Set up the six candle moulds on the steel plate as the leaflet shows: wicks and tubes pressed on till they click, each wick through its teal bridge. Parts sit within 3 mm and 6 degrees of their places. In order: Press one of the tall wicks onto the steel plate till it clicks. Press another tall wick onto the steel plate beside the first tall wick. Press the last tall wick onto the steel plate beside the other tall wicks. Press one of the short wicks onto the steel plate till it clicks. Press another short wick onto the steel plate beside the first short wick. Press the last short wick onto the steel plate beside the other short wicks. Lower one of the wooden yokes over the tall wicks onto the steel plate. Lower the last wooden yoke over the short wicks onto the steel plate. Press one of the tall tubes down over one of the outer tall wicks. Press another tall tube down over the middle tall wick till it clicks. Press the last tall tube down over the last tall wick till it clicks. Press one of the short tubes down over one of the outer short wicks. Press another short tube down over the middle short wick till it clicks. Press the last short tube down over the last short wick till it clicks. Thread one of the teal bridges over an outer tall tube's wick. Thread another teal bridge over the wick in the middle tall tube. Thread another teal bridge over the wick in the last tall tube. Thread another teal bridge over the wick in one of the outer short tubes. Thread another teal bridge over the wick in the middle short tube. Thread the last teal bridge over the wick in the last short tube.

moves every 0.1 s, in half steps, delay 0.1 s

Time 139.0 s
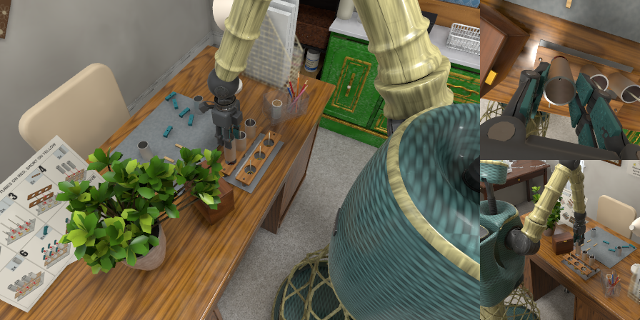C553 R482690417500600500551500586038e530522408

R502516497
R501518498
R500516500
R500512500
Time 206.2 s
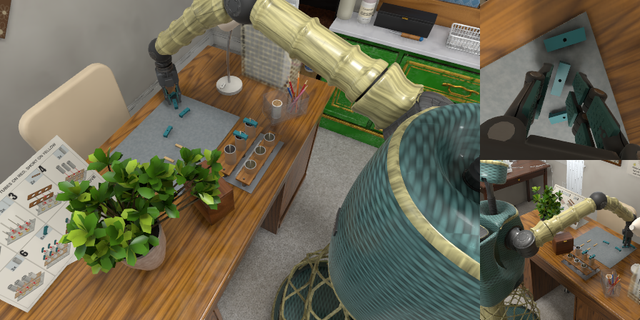C553 R419721502500600500595500530031e499593447

R501518498
hold
hold
R498498499500500500469
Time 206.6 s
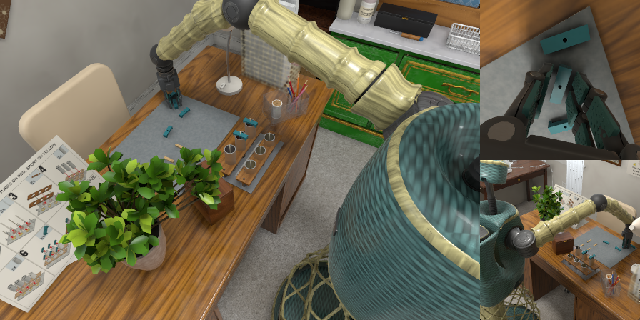C553 R419726502500600500596500529031e498596447

hold
hold
hold
hold
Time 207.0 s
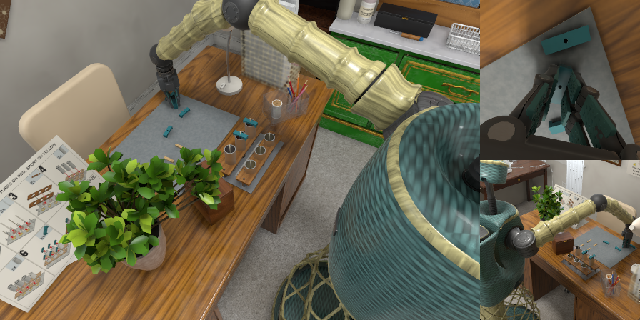C553 R419726502500600500596500529016e498597447

hold
R502484497e509486505
R507468491500498500500
R524452470500494500500
R542444444500488500500
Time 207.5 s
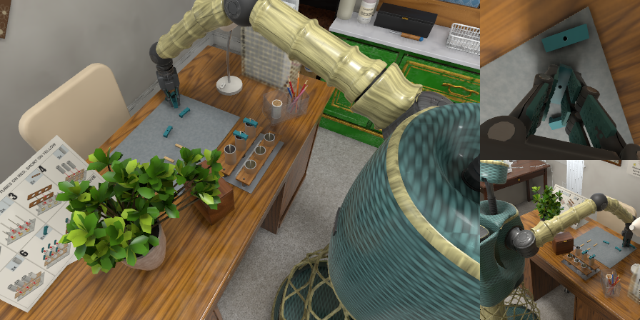C553 R419724502500600500596500529016e500593448

R553442427500484500500
R559448419500482500500
R560456418500482497500
R562458416500480497500
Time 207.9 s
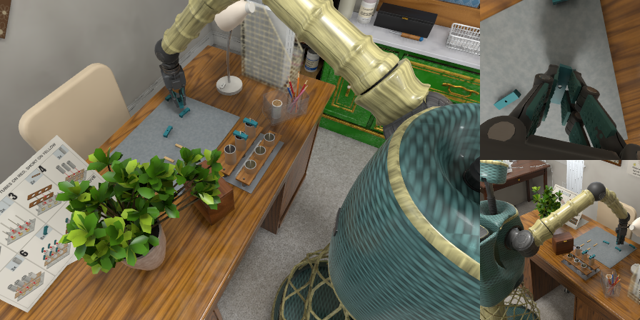C553 R430711488499600501592501540016e506571444

R562460416500478497500
R563462417498478499500
R563464415497478498500e540432476
R563464415498476496500e540436473
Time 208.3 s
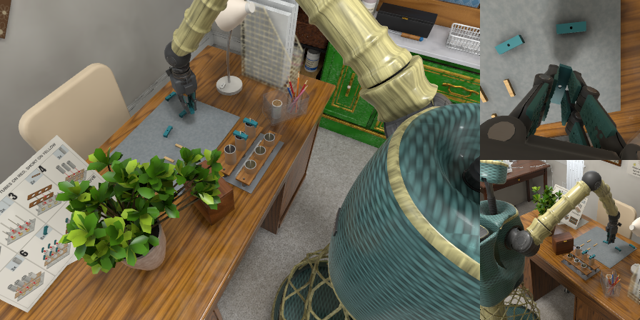C553 R442704472499600501585500552016e514553436

R563464415500476497500
R563466415498476499500
R563466415498476499500
R563468415500478497500
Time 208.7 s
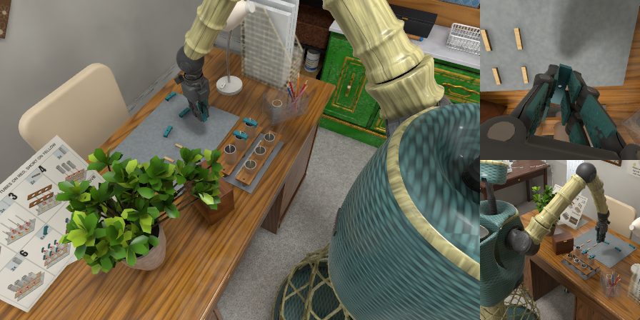C553 R457696451500600501574500568016e522539429

R563470415500478497500
R563472415498478499500
R563476415498480499500
R563484417498482499500
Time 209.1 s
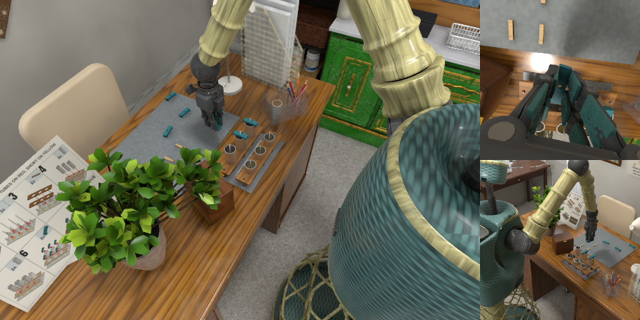C553 R471689433500600501561499579016e530527419

R550498430500486500500e512478469
R534512451500490500500e498492480
R518524474498494499500
R506526492
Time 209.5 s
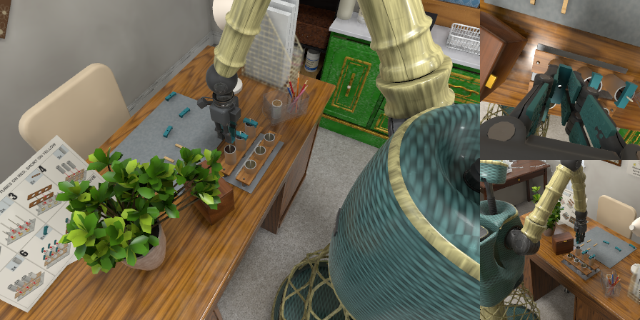C553 R481688419499600501553499585016e532522411

R500516500
hold
hold
hold
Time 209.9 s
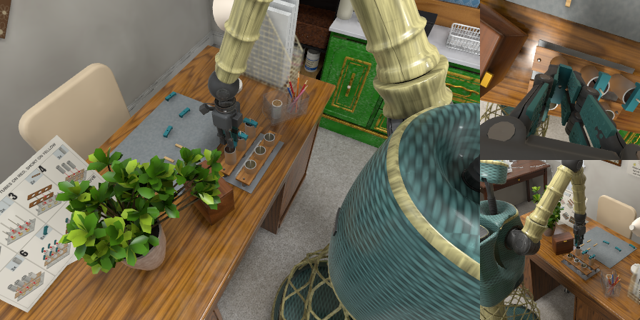C553 R483692417500600501551500586016e529524412

R501504498
R502508497500498500500
R501514498
R500520500
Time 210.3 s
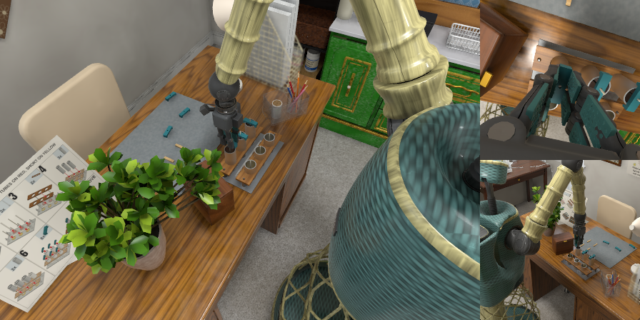C553 R483693417500600501551500586016e529524411

R500524500
R501524498
R498520499
R498514499
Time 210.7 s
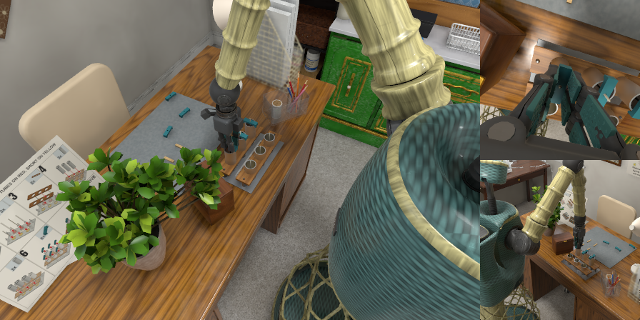C553 R483697417500600500551500586016e524527412

R500510500
R500506500
hold
R501500498
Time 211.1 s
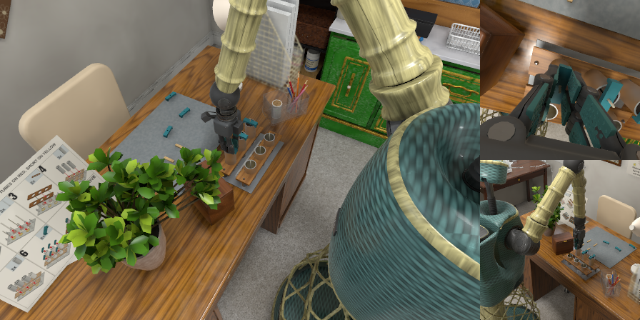C553 R483700417500600501551500586016e522529412

hold
hold
R500500500500500500510
hold
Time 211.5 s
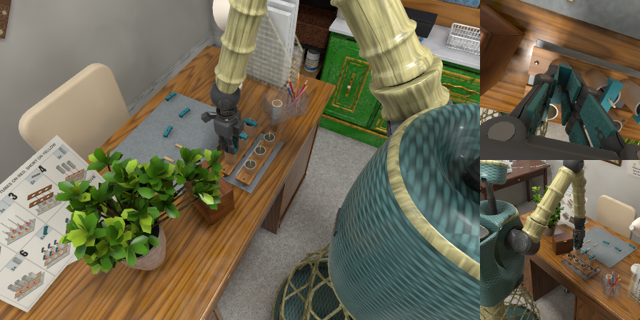C553 R483700417500600501551500586016e522529412

hold
hold
R500496500
R500482500
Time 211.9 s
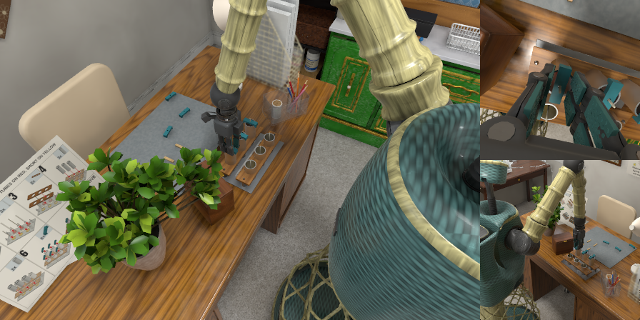C553 R483700417500600501551500586026e522529412

R498468503500498500500
R485456519500490500500
R470454538500482500500
R459472554500472500500
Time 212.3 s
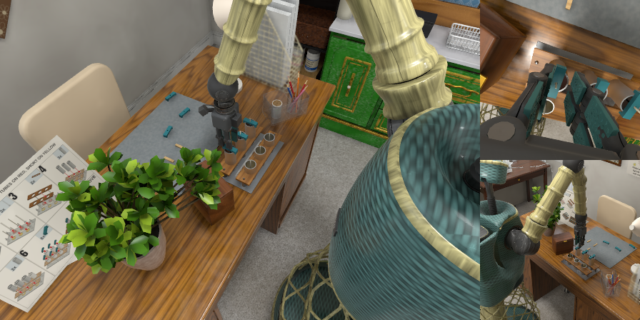C553 R482694419500600501548499588026e527526413

R453492565500466500504
R453506565501464498500
R456512562501464498500
R455516559500464500500e505546571
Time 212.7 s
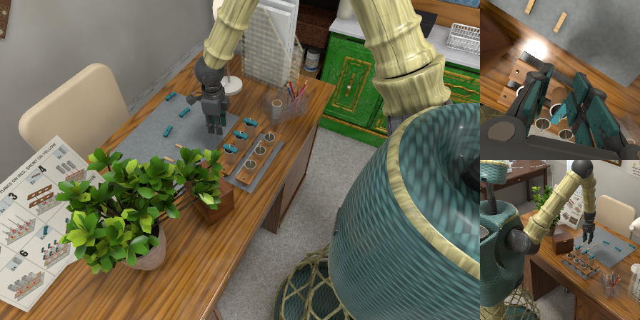C553 R472691432500600501526499597030e533530426

R457518558500464500500e505550571
R460520557500464500500e503548561
R459520554502464501500
R459520552500464503500
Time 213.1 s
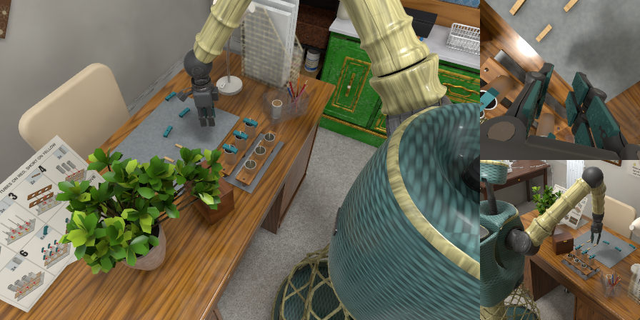C553 R463695445501600500499500600030e533540442

R460520553499464502500
R461522556500464500500
R461522556502462501500
R459522554502464501500
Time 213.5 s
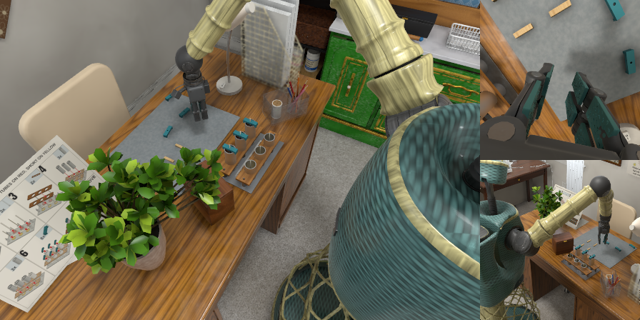C553 R453700459500600500468500595030e533552453

R459522554502464501500
R458524556500464500500
R457528558499464502500e494566539
R454532561500464503500e491570537
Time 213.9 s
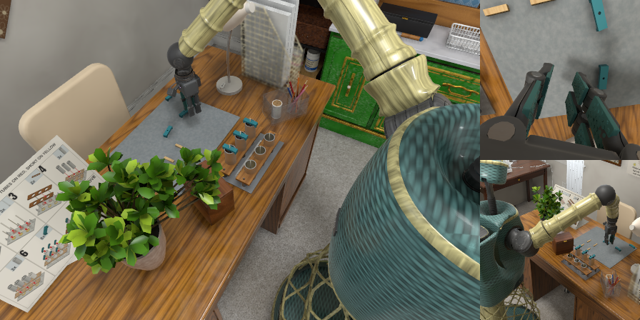C553 R443705471501600500443501582030e532565461

R455534564502464501500
R454538561502466501500
R458540553502472501500
R471536536502482501500
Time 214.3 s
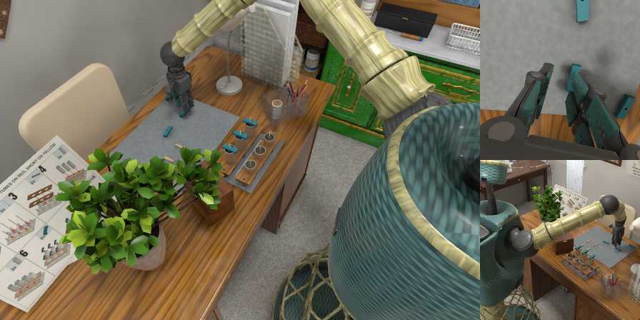C553 R434713485501600500424501565030e528581468

R485526519500490503500
R493512505
hold
hold
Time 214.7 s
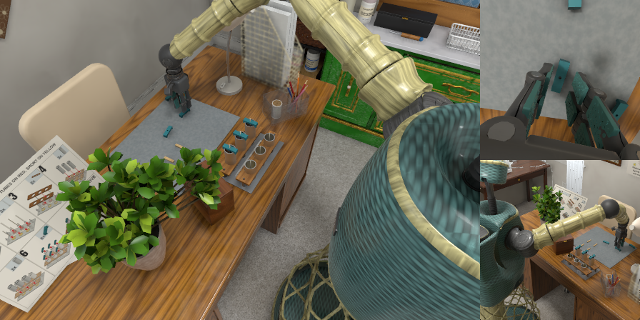C553 R431718489500600500419500559030e525589469

hold
R501506498
R501514498
R500524500
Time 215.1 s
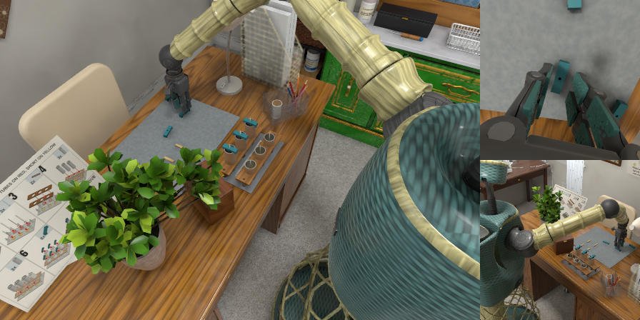C553 R431719489500600500419500559030e525589469

R498532499
R498526499
R500518500
hold
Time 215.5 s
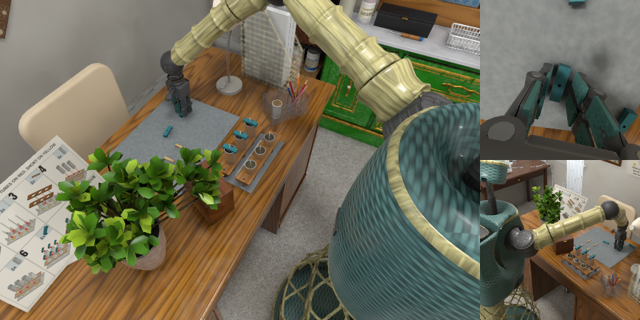C553 R431725489500600500420500559030e523592469

R500500497
R500498497501498498470
hold
R500498500500500500500
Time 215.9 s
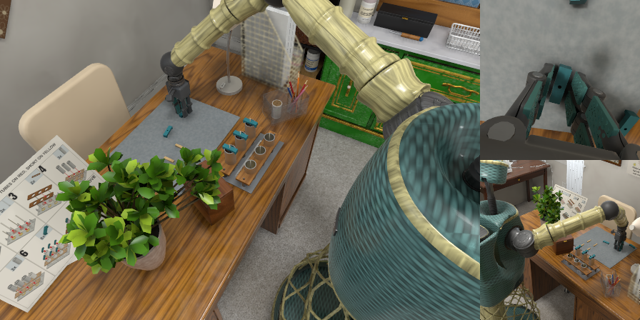C553 R431726489500600500419500559028e522593468

hold
hold
hold
R500484497
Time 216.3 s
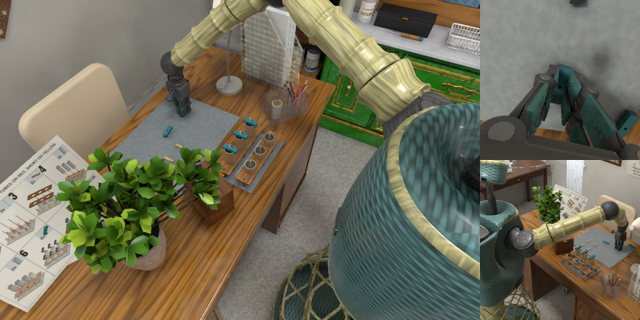C553 R431726489500600500419500559015e522593469

R507466495500502500500e518478504
R527444483500510500500e533452506
R549432470500518500500
R564432461500526500500
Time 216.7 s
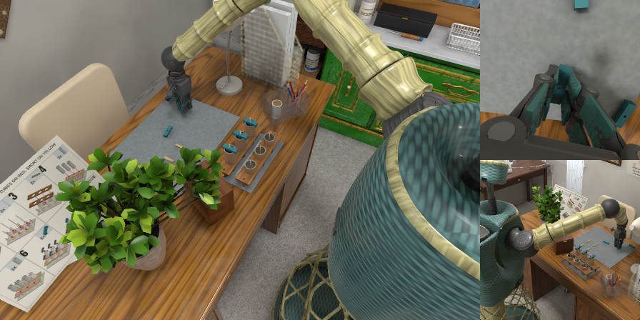C553 R434717487500600500422499563015e526587469

R575442455498532499500
R577452454498536499500
R576460456500536497500e545430485
R573464456500536497500e541434481
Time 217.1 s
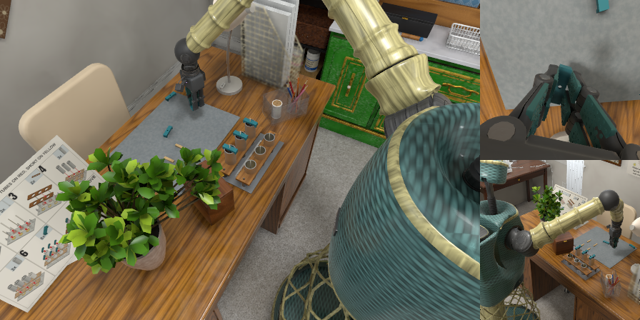C553 R450705477499600501440499580015e538569467

R570466456498536499500
R569468458498536499500
R569472458500536497500
R568474460500536497500
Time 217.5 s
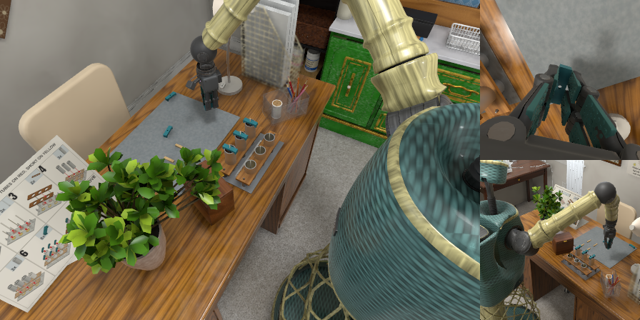C553 R465698469499600500463499593015e546554463

R568474460498536499500
R568474460498536499500e527446463
R568476460501536498500e524446457
R568478460501536498500e519446454
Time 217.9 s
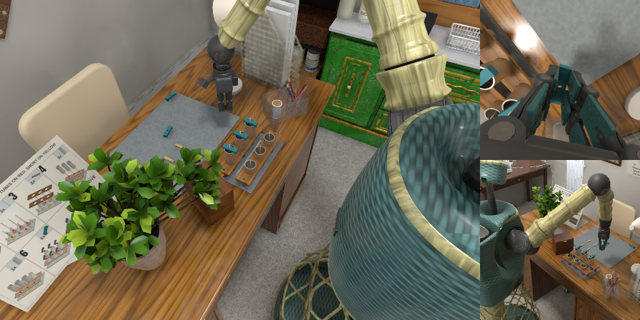C553 R478694461499600500486500599015e552541454

R566478458498536499500
R568480460498536499500
R571484459501536498500
R573488456501536498500
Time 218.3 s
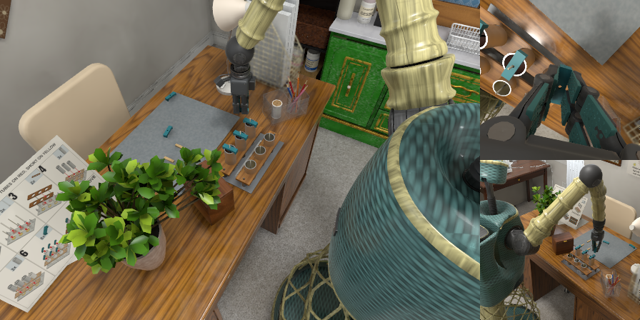C553 R493689452499600501513500599015e556529444

R575492455500536500500
R579504453498536499500
R579518455498532499500
R559540465500524500500
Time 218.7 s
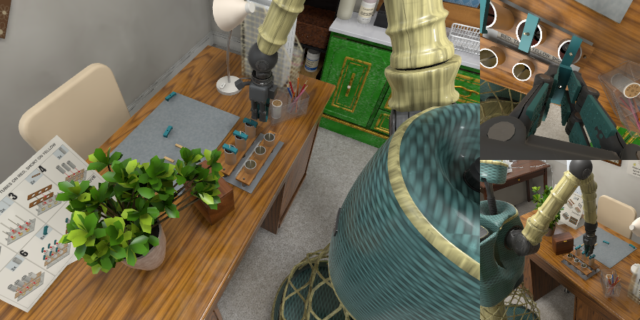C553 R512689441499600501543499590015e556520431

R537556476501516498500
R517552488
R505536497
R503516500
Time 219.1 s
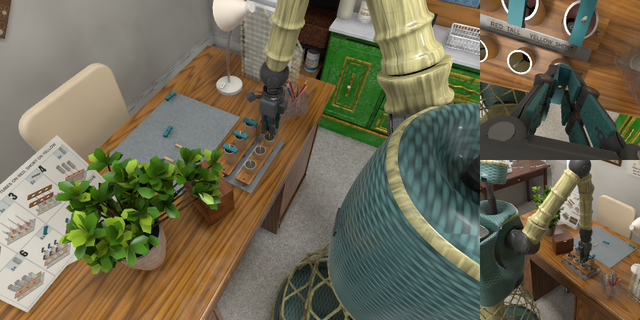C553 R519699437500600502551499586015e543523426

R501502498499500502500
hold
hold
R499504502
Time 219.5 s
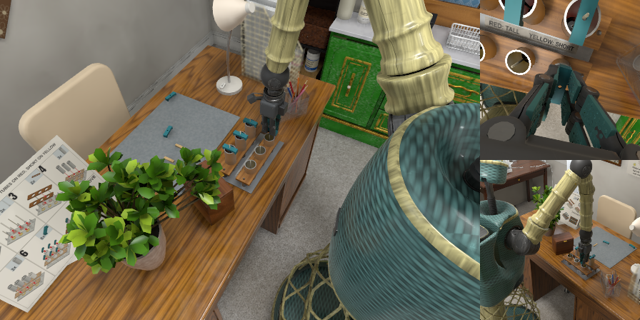C553 R519700437499600501551500586015e541525427

R496508502
R497516500
R500522500
R501524498
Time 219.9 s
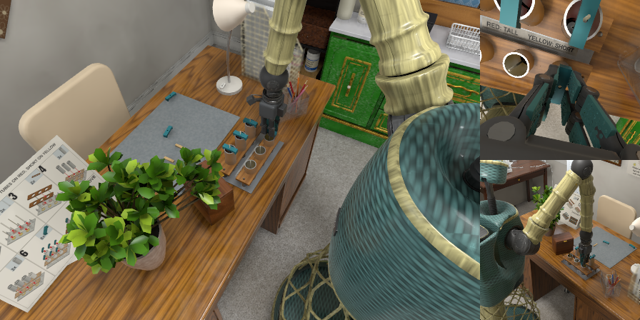C553 R519703437499600501551500586015e539527428

R500522500
R500518500
R500514500
R500510500
